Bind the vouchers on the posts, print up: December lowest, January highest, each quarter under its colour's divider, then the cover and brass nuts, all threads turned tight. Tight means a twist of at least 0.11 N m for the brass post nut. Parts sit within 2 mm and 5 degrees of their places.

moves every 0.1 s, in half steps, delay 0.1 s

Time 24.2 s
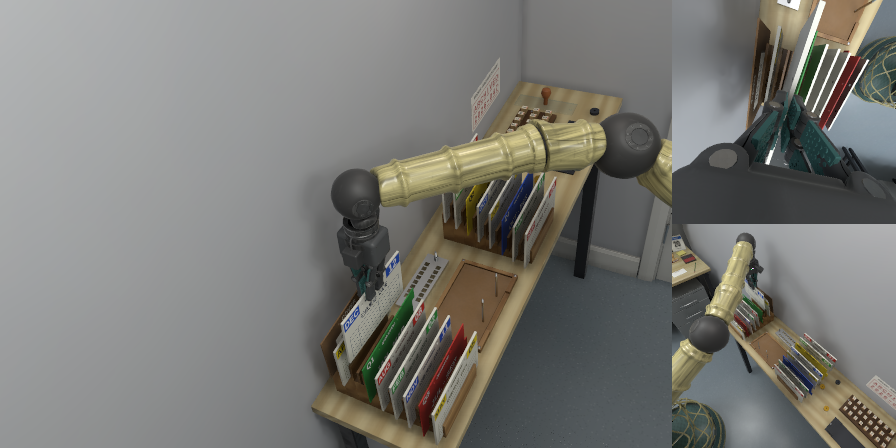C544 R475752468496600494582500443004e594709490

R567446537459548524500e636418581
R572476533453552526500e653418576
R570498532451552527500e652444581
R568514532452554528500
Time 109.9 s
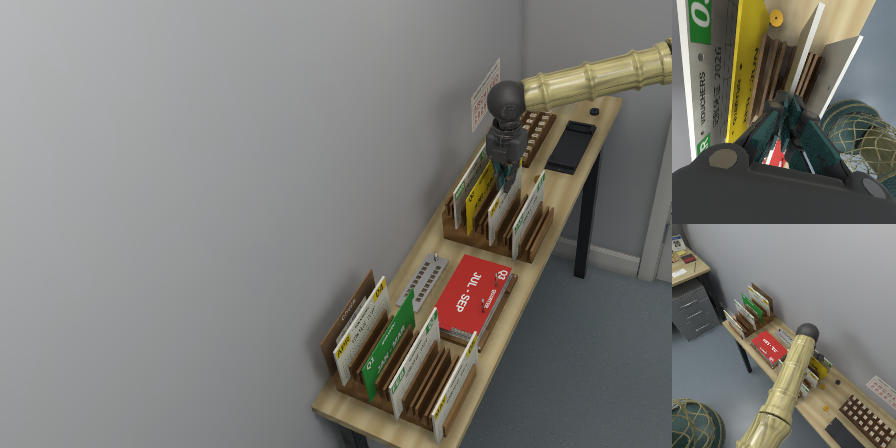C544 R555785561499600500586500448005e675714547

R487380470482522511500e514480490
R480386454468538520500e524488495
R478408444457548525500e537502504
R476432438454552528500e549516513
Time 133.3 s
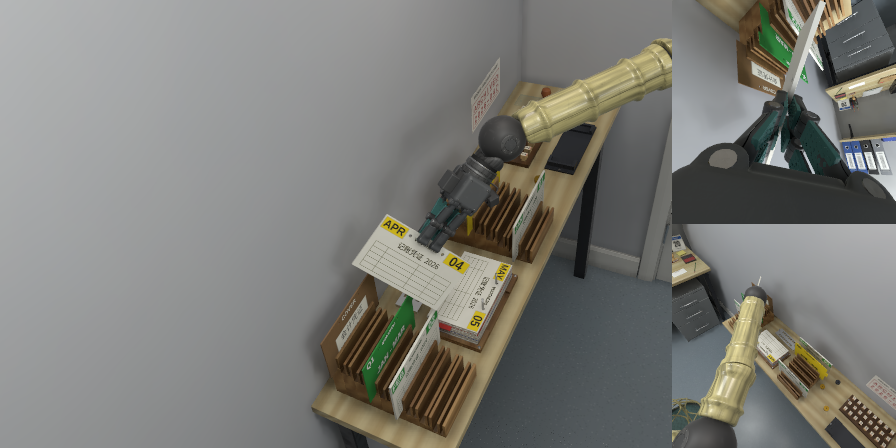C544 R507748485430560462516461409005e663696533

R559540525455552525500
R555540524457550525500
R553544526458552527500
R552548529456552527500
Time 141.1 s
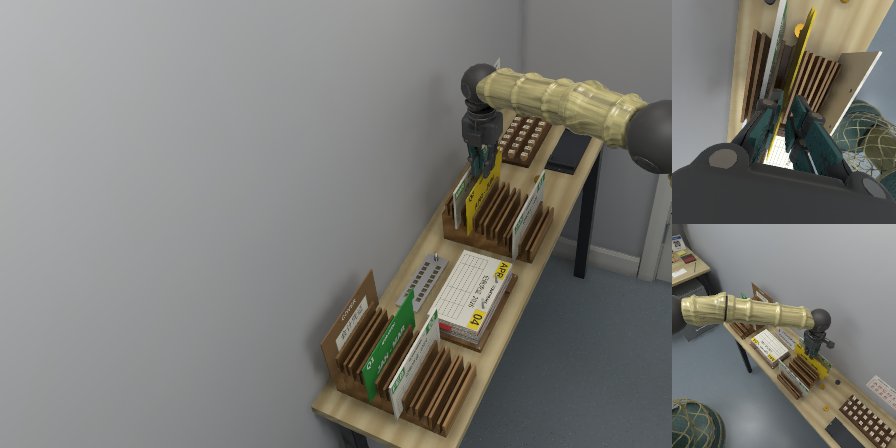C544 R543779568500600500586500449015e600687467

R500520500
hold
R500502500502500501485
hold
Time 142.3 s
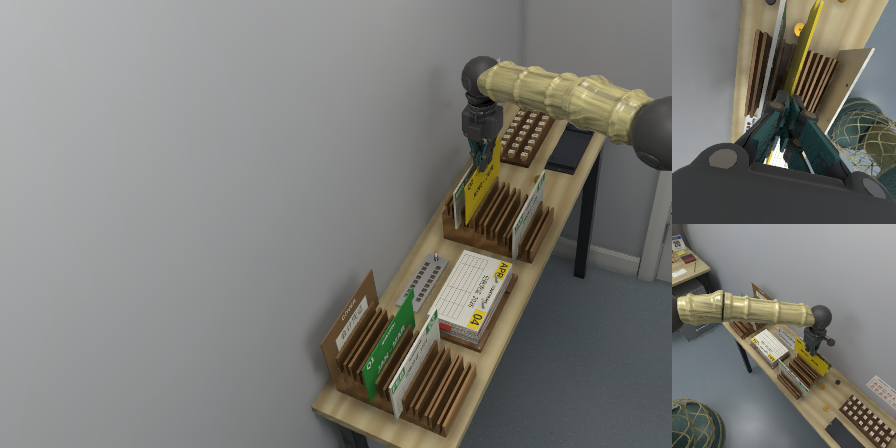C544 R542770567498600498584500446002e602685466

R495440445461546524500
R493470440454552528500
R492486436452552528500e555460511
R492498436452552528500e557460509
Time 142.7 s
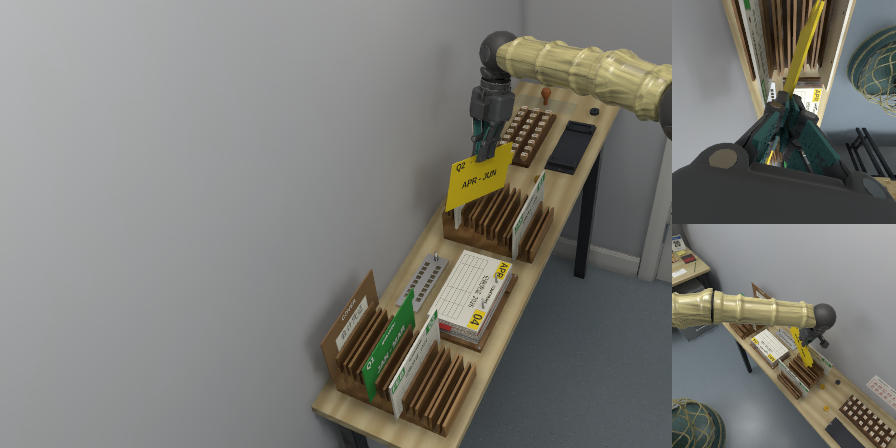C544 R541759555476593474562494422002e611677467

R492506438452554528500e557462504
R490512438453554530500
R491518440453554530500
R492524442452554528500
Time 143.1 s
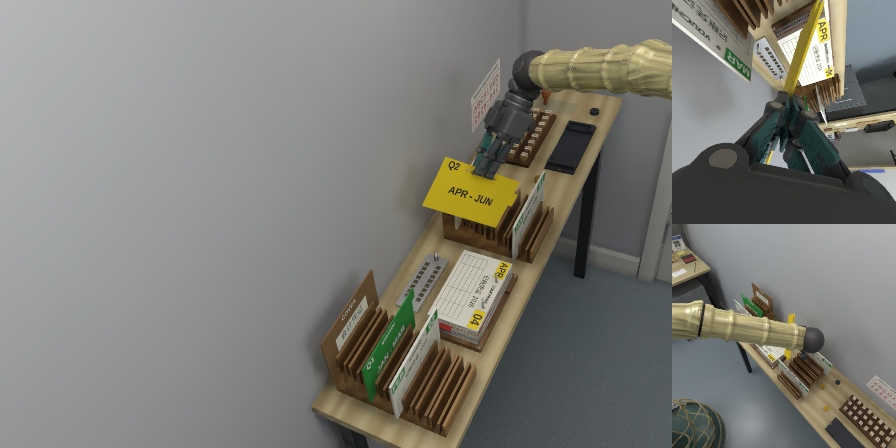C544 R540760542444573460531474409002e623669468

R494530442452554528500
R495534441454554528500
R500536442454554528500
R500538444453552526500
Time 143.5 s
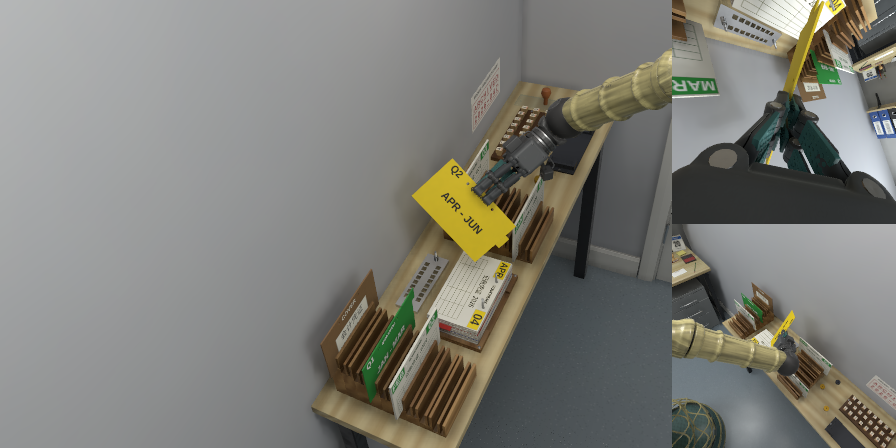C544 R538766530416544468503445416002e634663470

R499540446453552526500
R499540446455550525500
R501540448459548524500e487510514
R501544448459548524500e467518508
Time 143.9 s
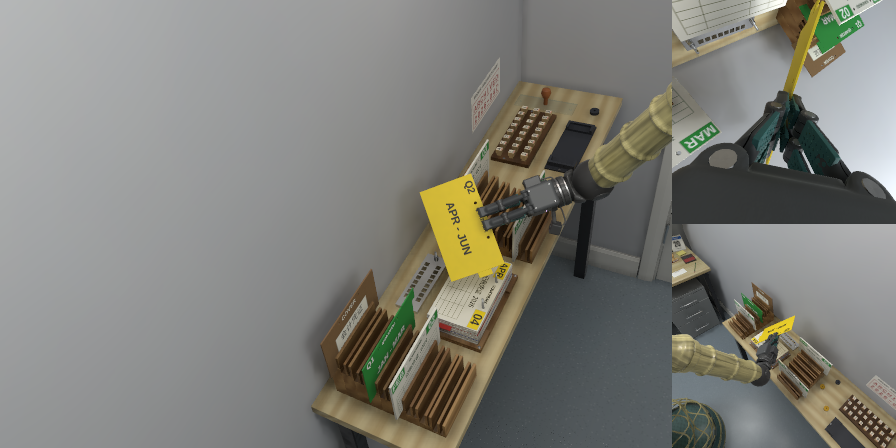C544 R538774518402519493488419442002e641661475

R500548448460548526500e453528511
R500554450460548526500e440538517
R502562449458550527500e426552525
R503574451459548524500e416568533
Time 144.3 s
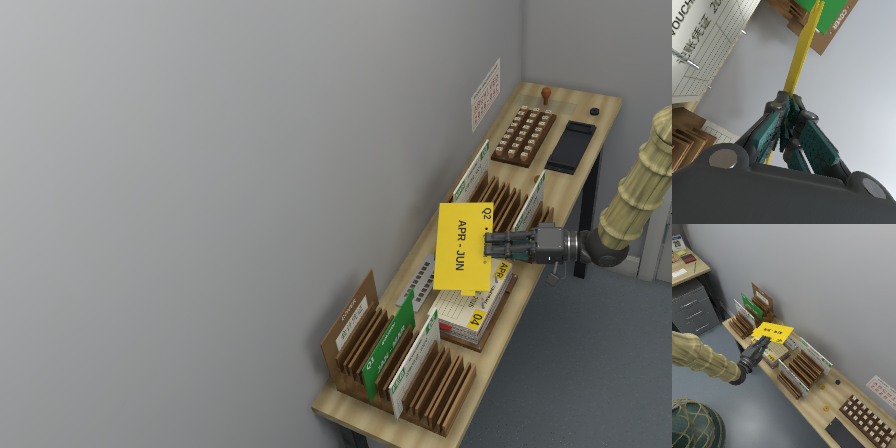C544 R539785507404504526489404475002e631667477

R502588458466540520500e410584541
R500584471477528515500e419584538
R499562484488516510500e441564527
R500534492495506504500e468536513
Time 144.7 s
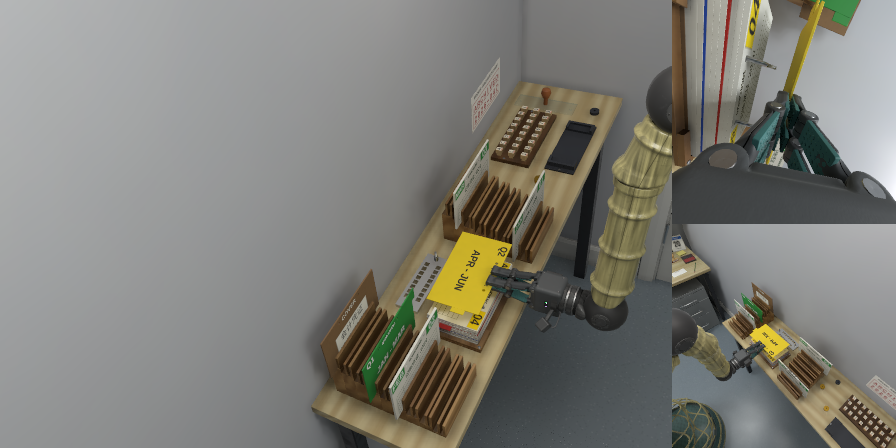C544 R539803499414500551499400499002e613683484

R498514494498500501500
hold
hold
hold
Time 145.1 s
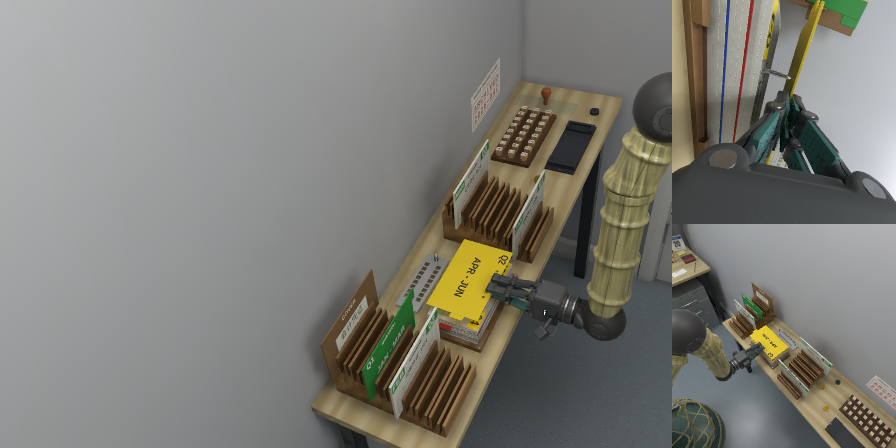C544 R539806498414500552500400500002e609688486

hold
R500500500497500497500
R498504501496500495500
R500508500
R499514498499500498500
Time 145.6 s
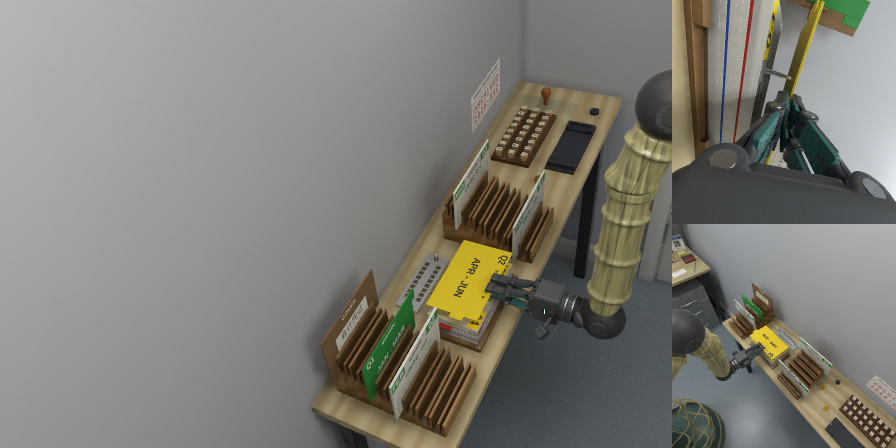C544 R539806498414503551498400502002e610687486

R498516499496500495500
R500514500496500493500
R502508499
hold
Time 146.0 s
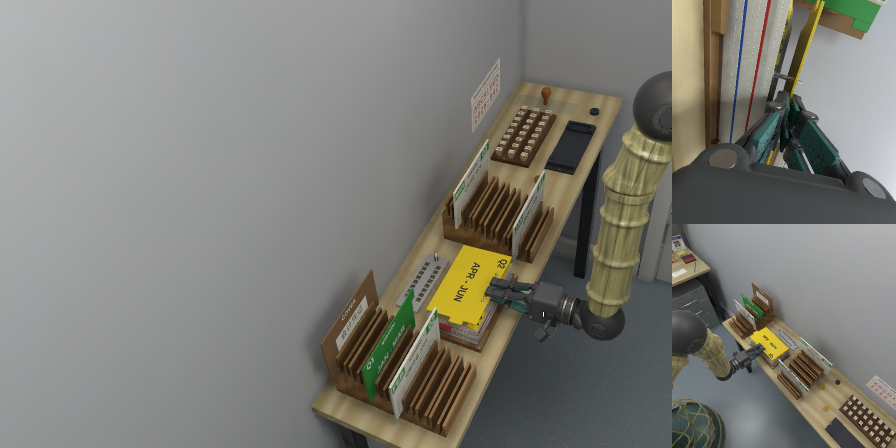C544 R538810498414507551494400504002e609688487

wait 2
R500498500
hold
R500498500
hold
R500498500
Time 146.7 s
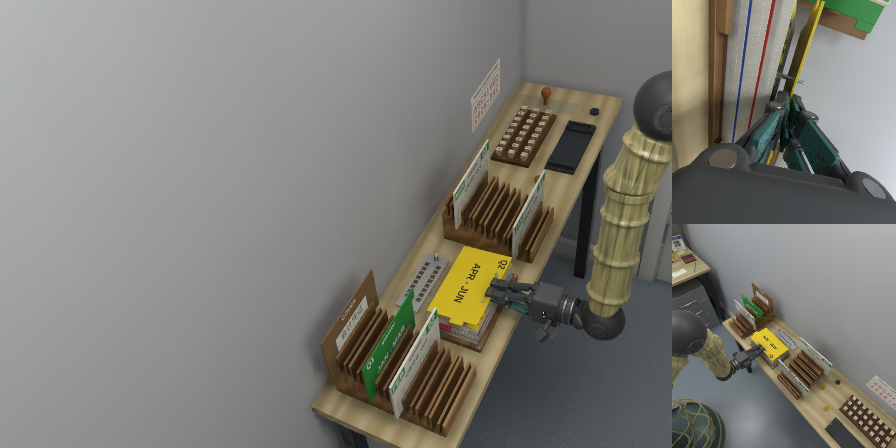C544 R538810498414507551494400504002e609688487

hold
hold
R500498500500500500510
R500498500500500500509
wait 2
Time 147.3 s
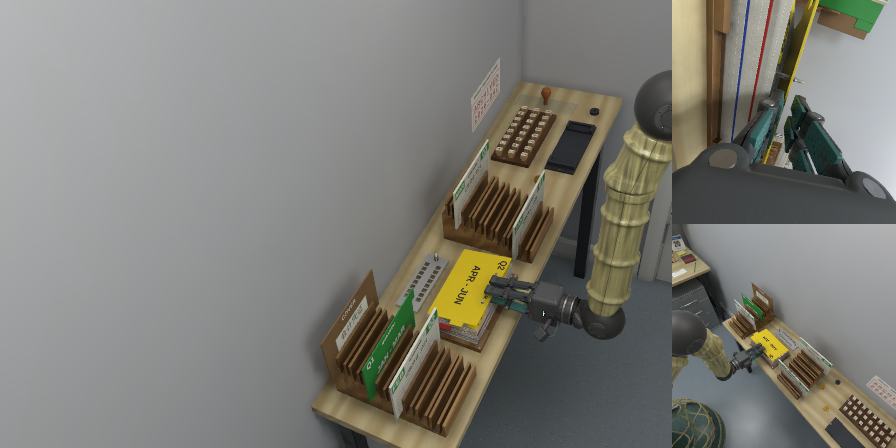C544 R538810498414507551494400504016e609688487

R505500496
R530496483501498498500
R555492474507492496500e508482483
R555478490519474488500e522462469
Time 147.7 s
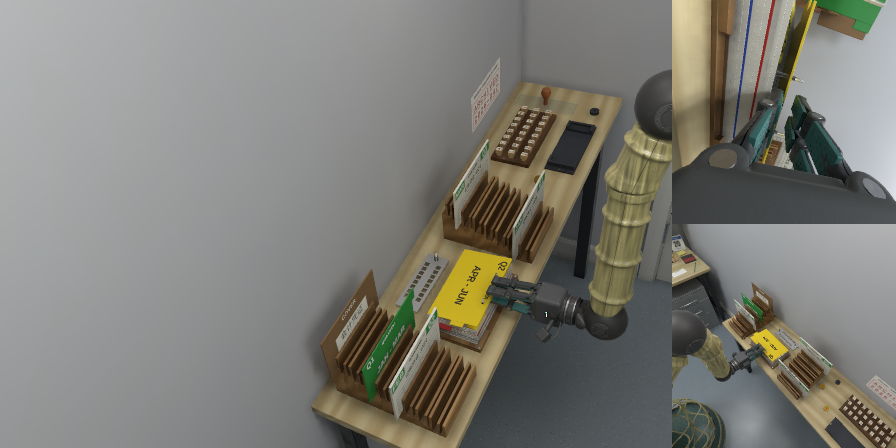C544 R541810497414508551493400503015e610687487

R540462517534456480500e542440459
R522454541541448476500e554434457
R506456550542446473500e554442457
R496456557544446473500e547450461
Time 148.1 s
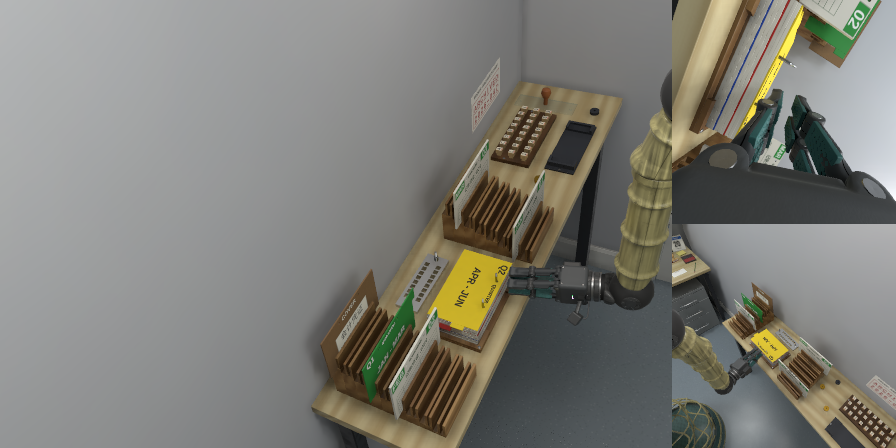C544 R550803499404510527483404478015e618676479

R491454563544446473500e540460466
R489454563542446473500e527470469
R487456564544446473500e513482471
R487458564544446473500e497492474
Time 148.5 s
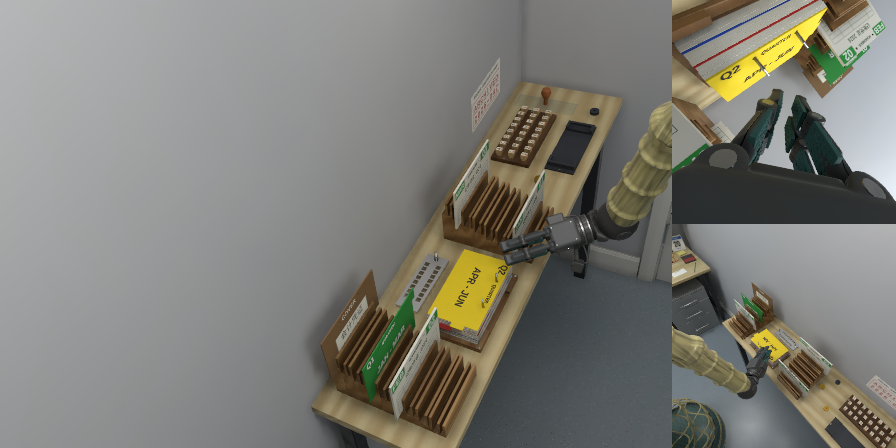C544 R548793513404527492483421441015e626668472

R485458565542446473500e483502476
R486456567544446473500e471512477
R486458567544446473500e461520482
R485460565542446473500
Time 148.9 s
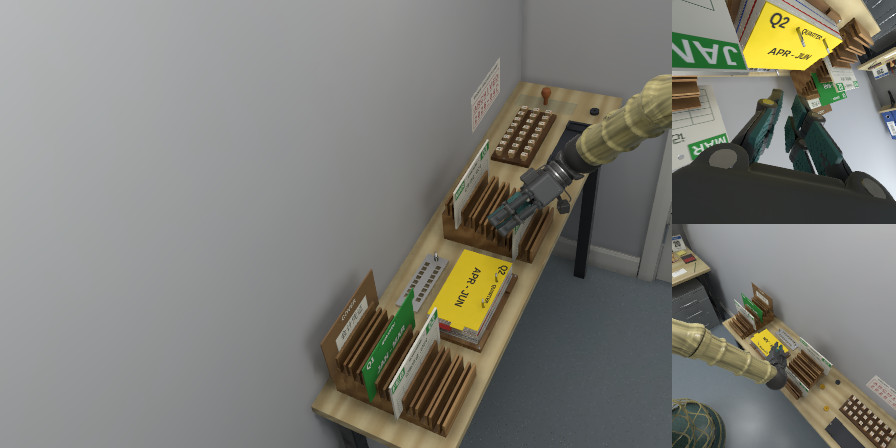C544 R546783528420551468500448415015e623668467

R484460567542446473500
R485462569544446473500
R486462567545446475500
R483464565543446475500
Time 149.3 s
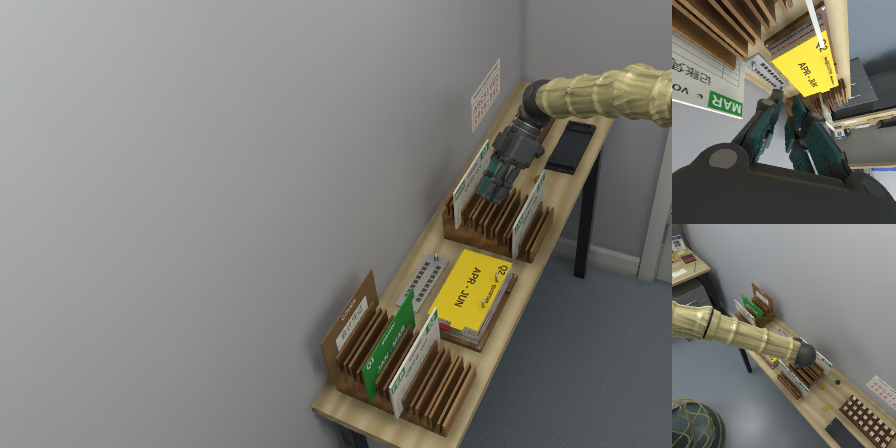C544 R542774543448577462530475408015e613674465

R482466568542446473500
R483472570544446473500
R485480569543446475500
R488496566541448476500
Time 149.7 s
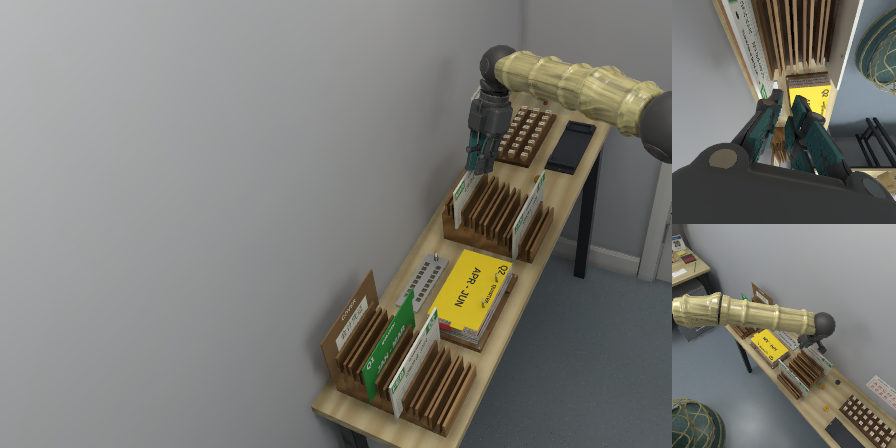C544 R539767558479595476563494422015e603684466

R489514562537454477500e464540504
R491528540525468485500
R495532518513484494500
R499522504506494498500
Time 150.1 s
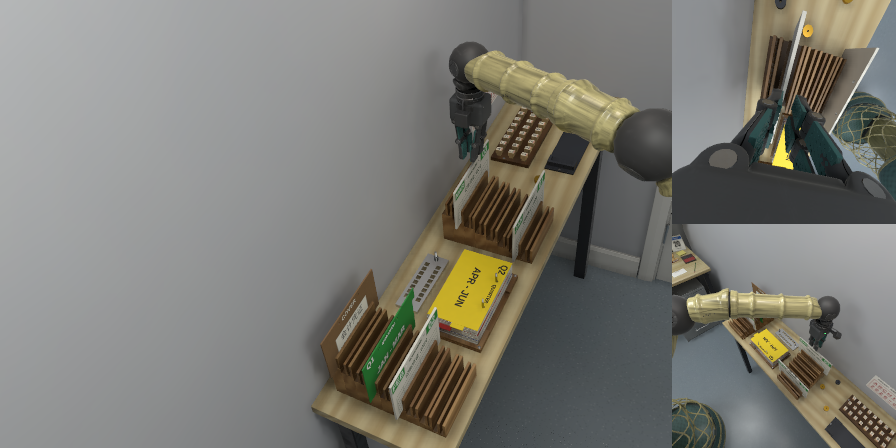C544 R536768571499600498585500447015e596692468

hold
hold
hold
hold
hold
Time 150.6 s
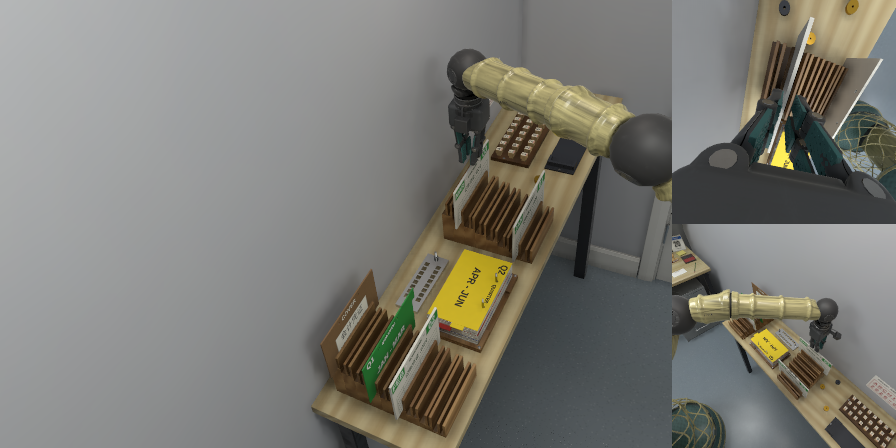C544 R536771572500600500586500449015e594693467

hold
R499502498
hold
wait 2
R502510499
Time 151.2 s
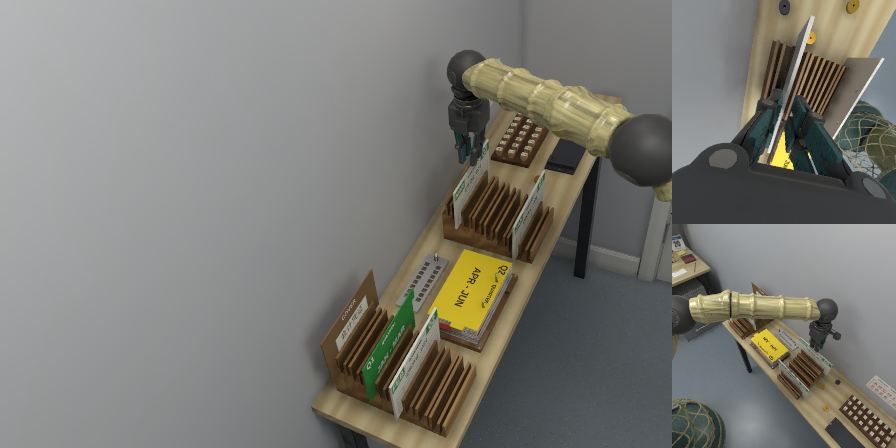C544 R536771572500600500586500449015e594693467

R502522499
R500534500
R500536500
R499530498
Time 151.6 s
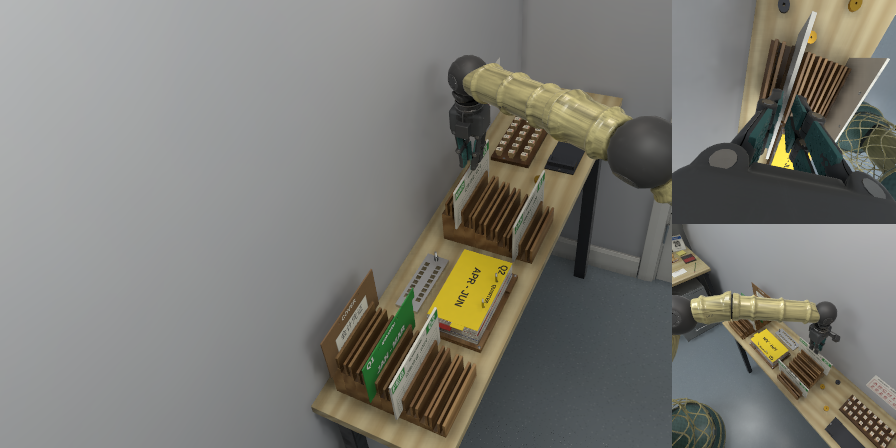C544 R536775572500600500586500449015e593695467

R499518498
R500508500
R500502500500500500485
hold
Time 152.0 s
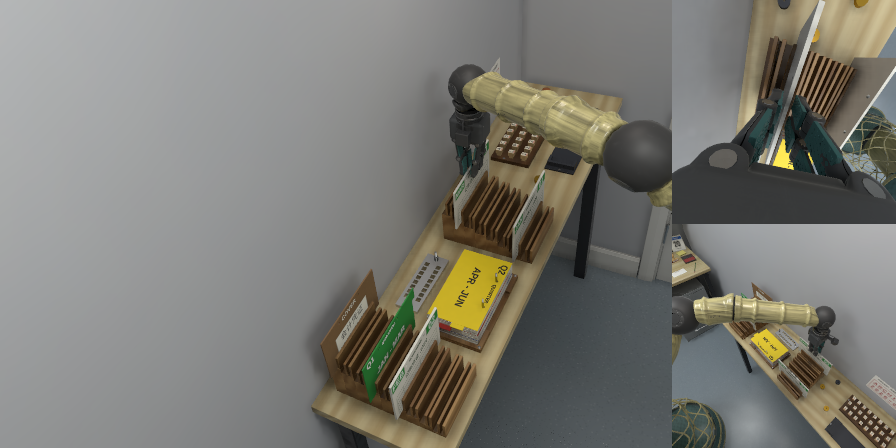C544 R536780572500600500586500449015e592696467

hold
hold
R500494500
R500476500
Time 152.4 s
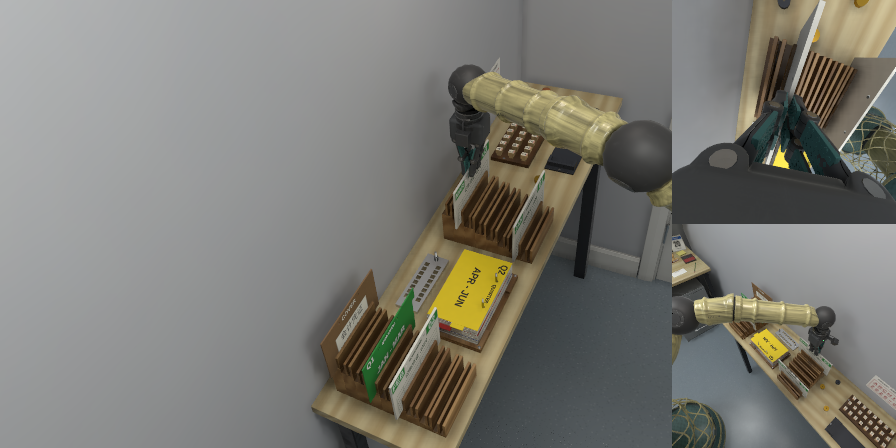C544 R536780572500600500586500449005e592696467

R501450498498500501500
R501416489495506504500e526470503
R501396481488516508500e537460506
R503412460473532516500e543458511
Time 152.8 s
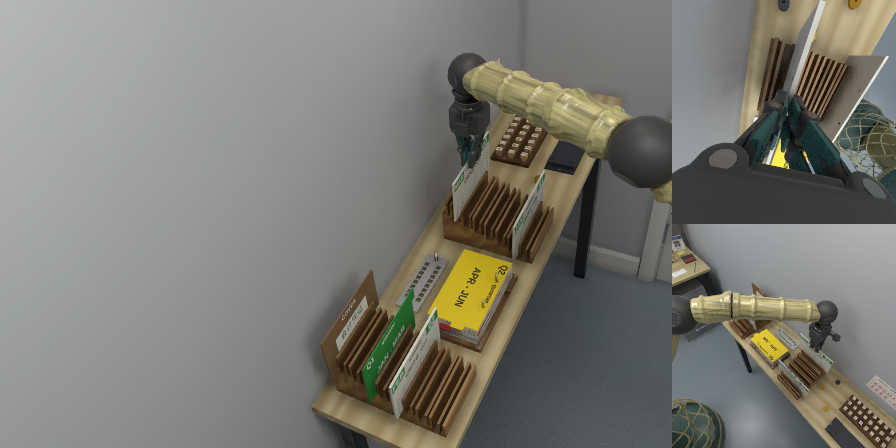C544 R536770571499600498585500448005e595693467

R502448443461544524500e548454509
R501478437454552528500
R500494435452554528500
R501508433452554528500
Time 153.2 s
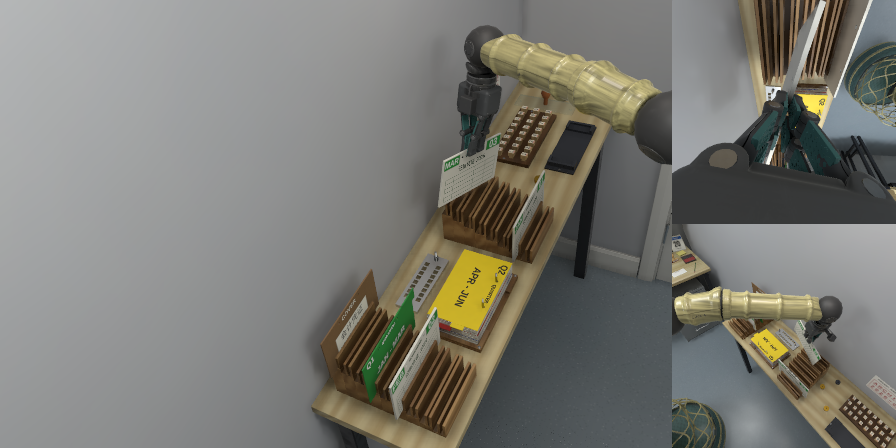C544 R537757560480595477566496425005e605683468

R501516433452554528500
R500522435452554528500
R500524435452554528500e550458492
R503528437454554528500e552460493
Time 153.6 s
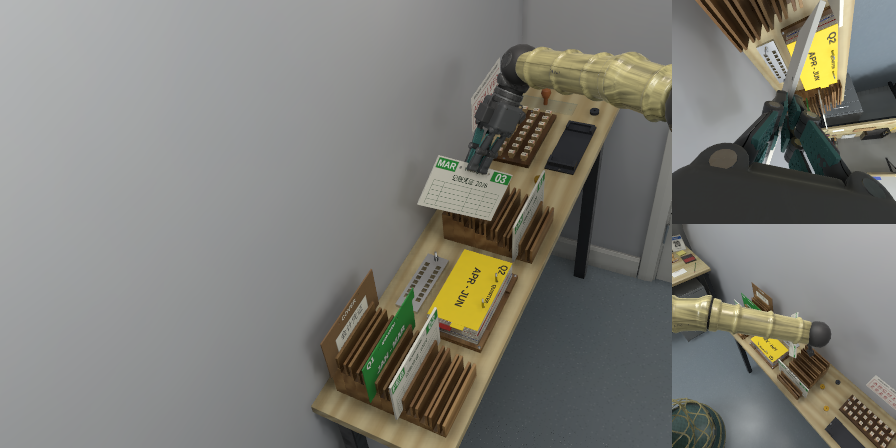C544 R537760546448576461534476409005e614674466

R504532436454554528500
R503536437454554528500
R501538439453552526500
R504538441453552526500
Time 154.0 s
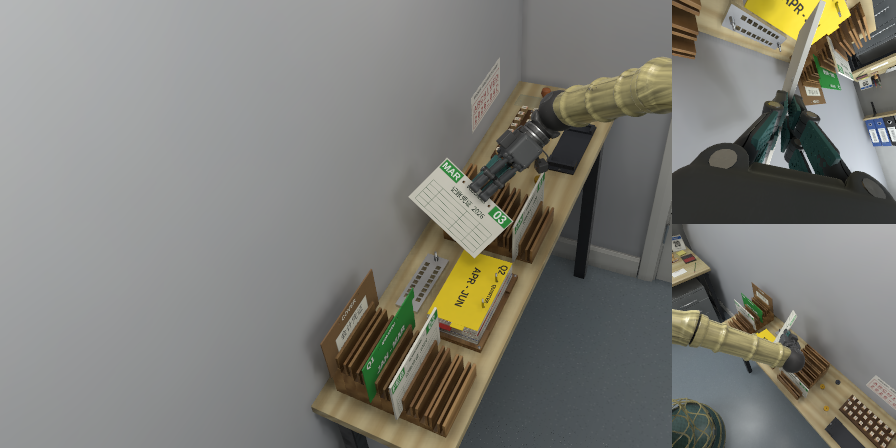C544 R537766533419548466505449414005e625666464

R506538440454552528500
R503538439454552528500e510496505
R504542441455552525500e492506502
R502546443457550525500e478514504
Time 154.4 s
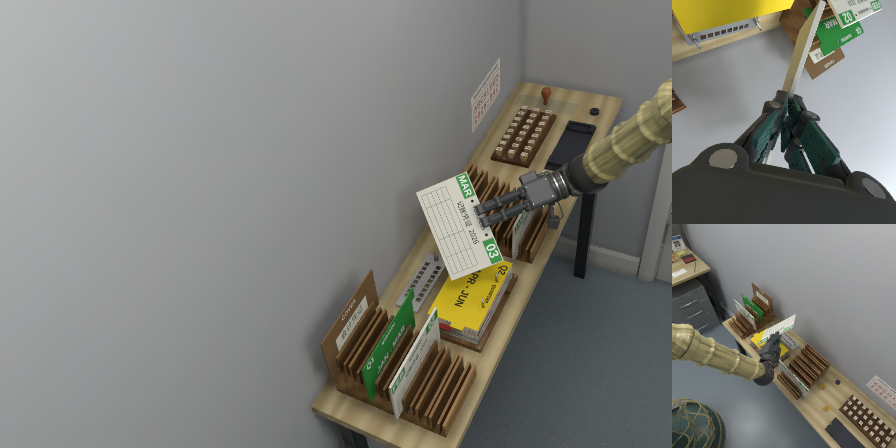C544 R537774520403521490489421439005e630663466

R503546445458550527500e467522508
R503554445456550527500e451534512
R505564444458550527500e439546520
R505576451463544523500e429562529
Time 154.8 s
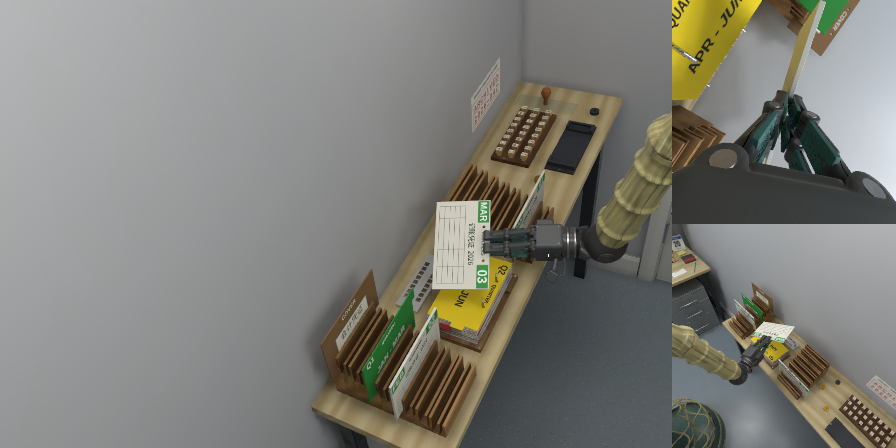C544 R538785507403505524489404474005e623668467

R503586460468536520500e421576537
R500576473479524514500
R500554485490512507500
R500528492
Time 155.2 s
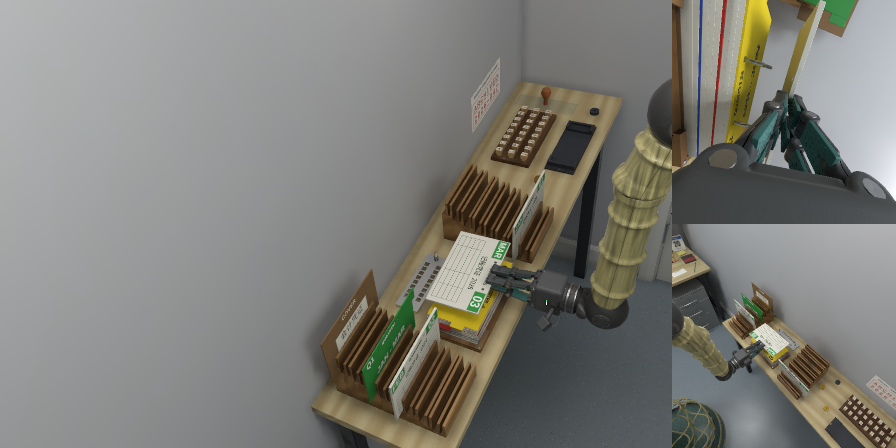C544 R539802498413500550499400499005e608682473

hold
R498500499500500500500
hold
R500498500
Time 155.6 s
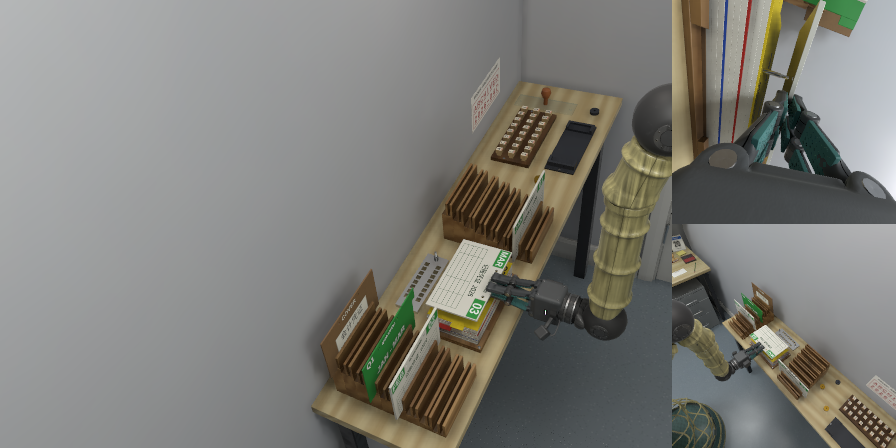C544 R539806497414500551500400501005e605686475

R502500501499500498500
R501502502499502496500
R498508501
R498514501499500498500
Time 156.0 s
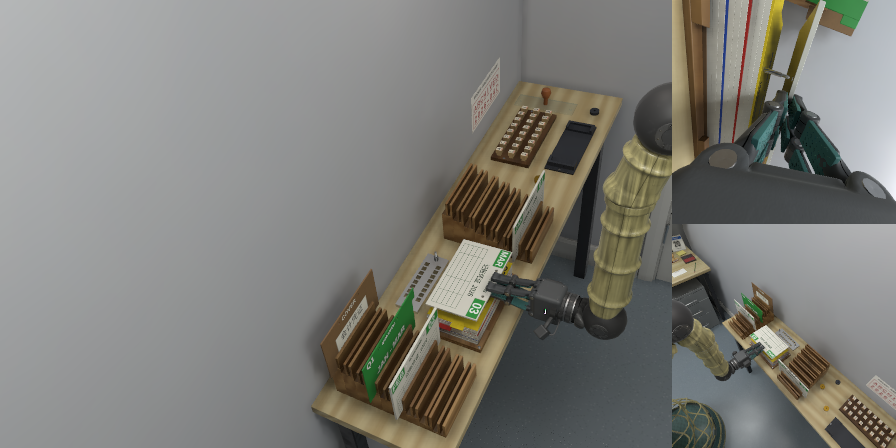C544 R539806498415502552498400501005e605685475

R500516500497500497500
R502514499496500495500
R499508498496500495500
hold
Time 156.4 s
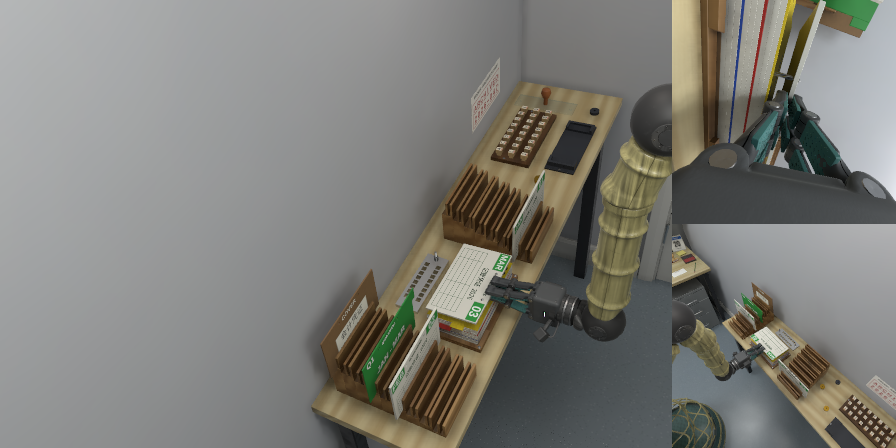C544 R539809498415505552496400503005e604687476

R500500500
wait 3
R500498500
hold
R500498500
hold
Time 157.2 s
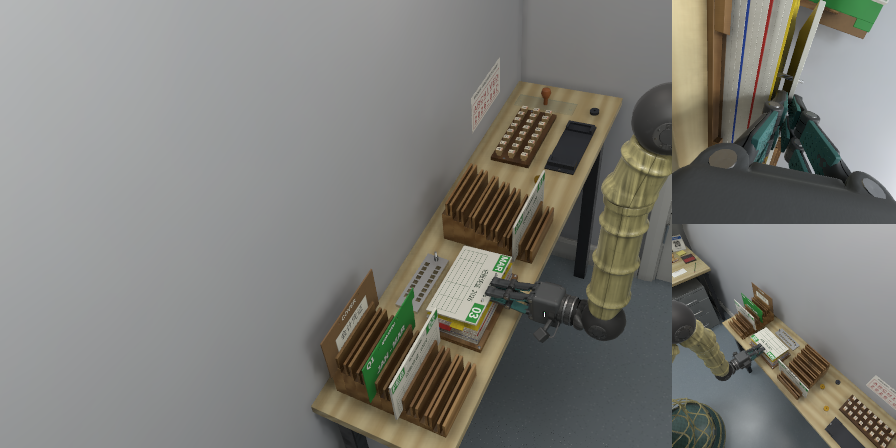C544 R539810498415507552494400504005e605686476

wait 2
Re513504530
Re525510559
Re529514573
Re529518573
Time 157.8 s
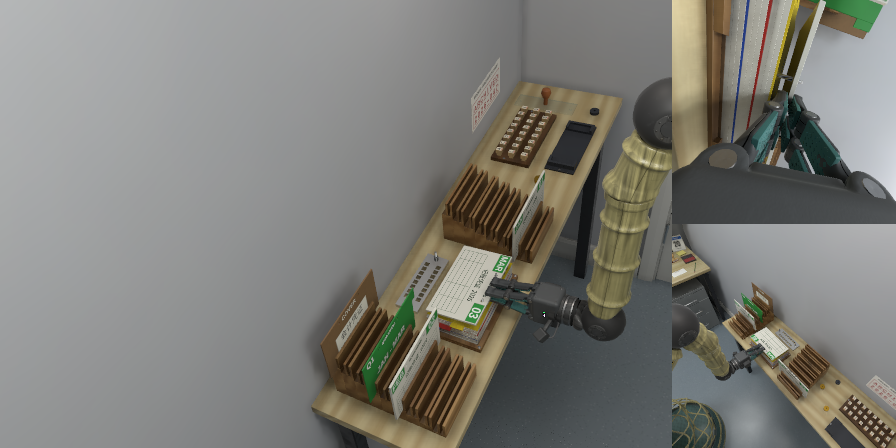C544 R539810498415507552494400504005e608687482

Re531522570
Re533524570
Re532526568
Re530528566
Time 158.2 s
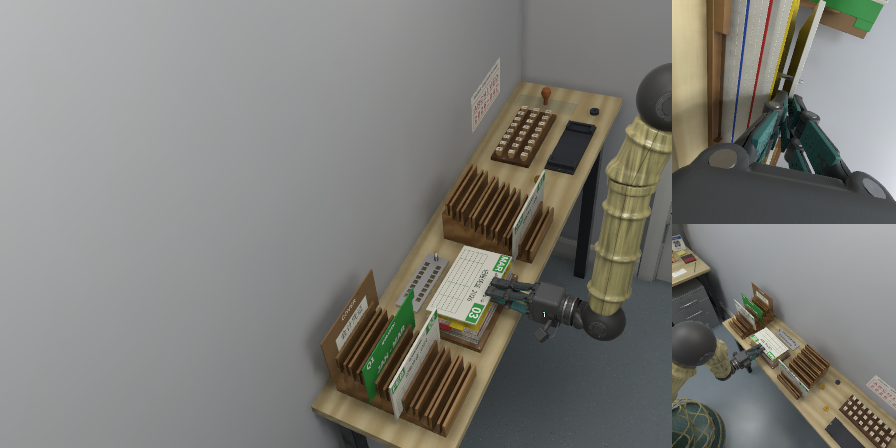C544 R539810498415507552494400504005e614691498

Re531530564
Re532532561
Re532536560
Re532538560
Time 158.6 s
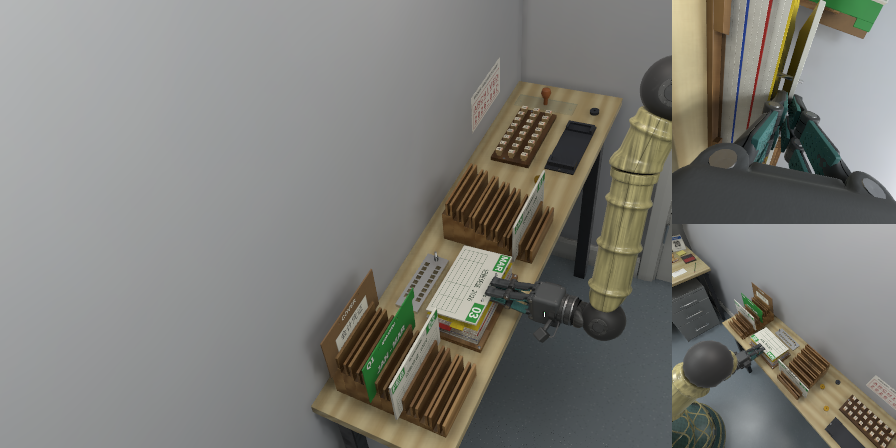C544 R539810498415507552494400504005e621698512

R499500498e531540558
Re531542556
Re532542553
R500498500e533544551
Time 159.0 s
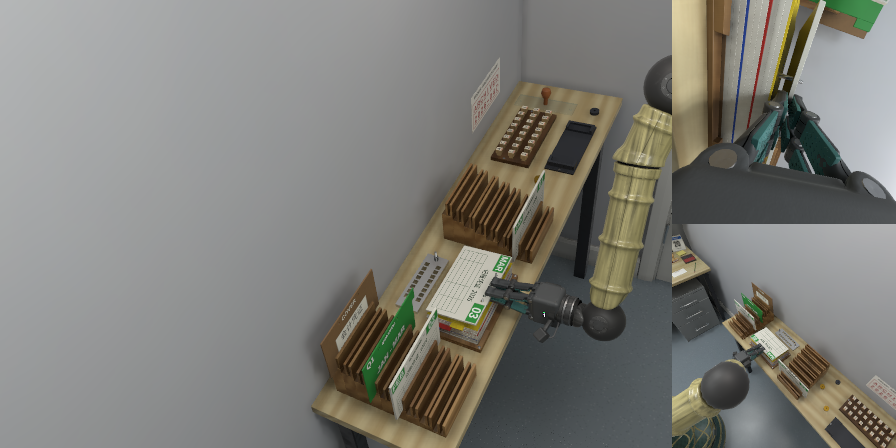C544 R539810498415507552494400504005e628707524

Re533546549
Re530548546
Re529548544
R499500498e529550542
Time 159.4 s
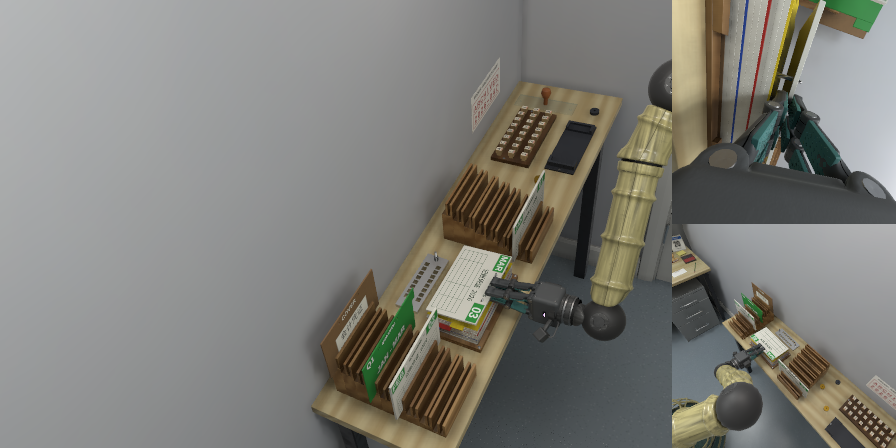C544 R539809498415507552494400504005e634716535

Re528552540
Re530552537
Re528552533
Re528552532
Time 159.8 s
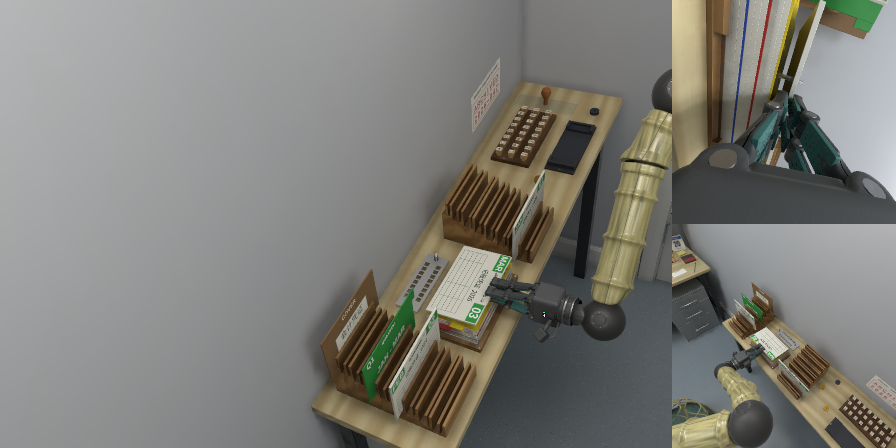C544 R539810498415507552494400504005e640728543

Re528554532
R499498498501498502510e527552528
R500498500501498502509e520534517
R499498498e509512508
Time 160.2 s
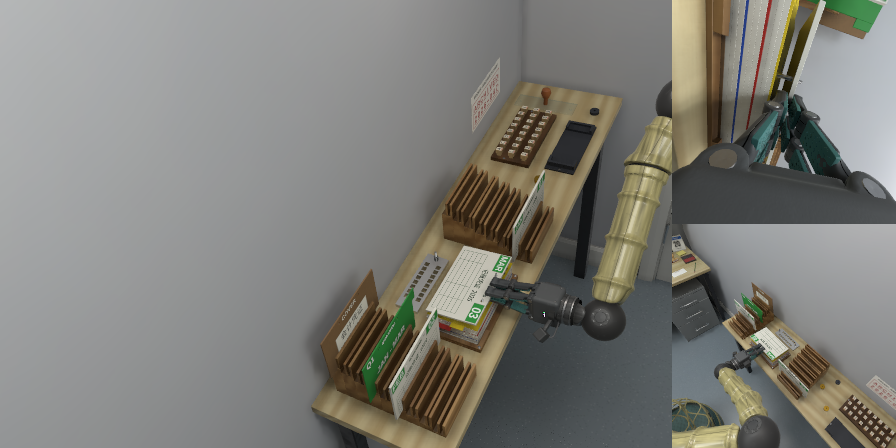C544 R539809498415507552494400504008e646739550

R518494484502498499500e507500502
R546494466505496496500e509494502
R544486450516480491500
R518472441530462483500
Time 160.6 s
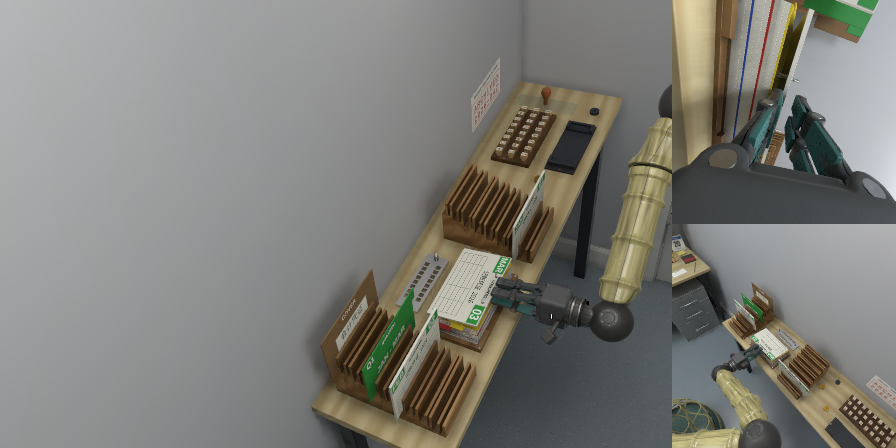C544 R544809494414507551493400502015e648740551

R492466444541450476500
R472464452544446473500
R459464460544446471500
R452464464544444471500
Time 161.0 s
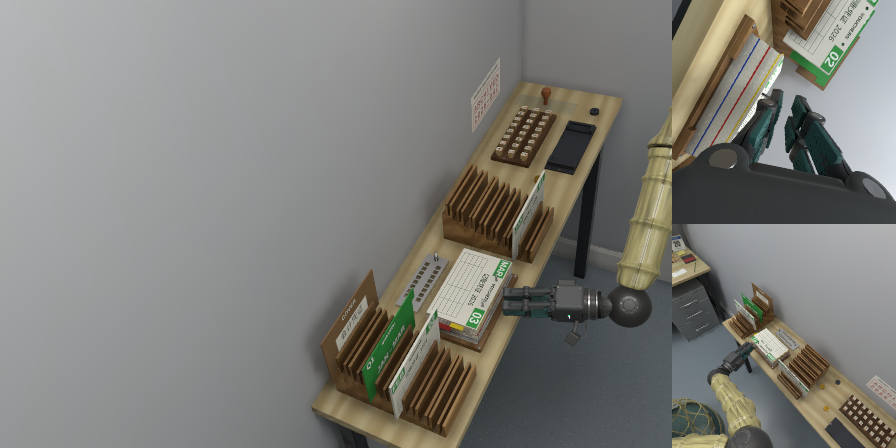C544 R543802483403511522483406471015e656723547

R450462464544444471500
R449462467544444471500
R447464469544444471500
R448466471544444471500
